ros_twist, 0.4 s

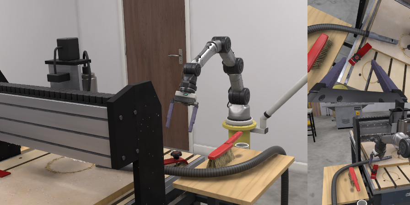R 627 29 1024, 50 2 -86, 28 -95 14, 80. Camera 1885 839 1468, -79 -58 -22, -58 81 -5

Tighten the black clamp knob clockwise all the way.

twist: {linear: {x: -0.042, y: -0.002, z: 0.057}, angular: {x: 0.00, y: -0.32, z: 0.04}}
gripper: {position: 0.080}
